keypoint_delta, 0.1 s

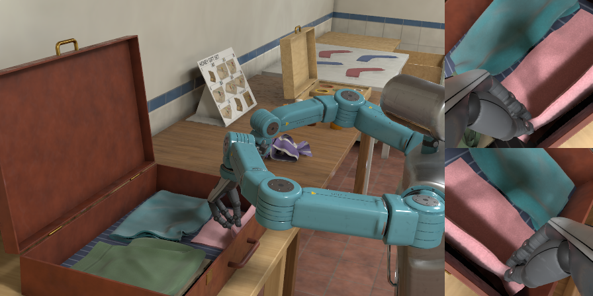R 141 748 1726, 42 89 -16, -83 45 32, 0, tips 15 37 126, 22 51 126, 6 50 125. L 73 749 1550, 42 89 -16, 83 -45 -32, 0, tips 15 -36 126, 21 -51 126, 6 -51 126. Base. Camera 830, 2 33 94, 100 -6 0

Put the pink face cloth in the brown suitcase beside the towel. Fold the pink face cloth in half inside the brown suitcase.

R497498502489508502488506503t505539480i497475487m499489494 L498499501487508504486506505t505461481i498524488m499512493
